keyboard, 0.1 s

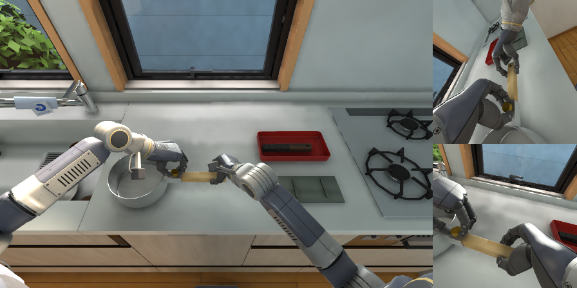R -10 609 368, -48 88 2, 3 -1 100, 23, tips 15 28 124, 23 66 125, 6 66 125, -10 43 56, -22 42 51. L -135 582 368, -1 100 0, -91 -1 -42, 16, tips 16 -32 124, 24 -63 124, 6 -63 124, -9 -40 59, -21 -40 53. Base. Camera 671, 0 77 64, 100 0 0

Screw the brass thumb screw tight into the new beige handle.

R> x15 L> w1 e12 x15 ring -1 -1 -1 little 0 -1 -2
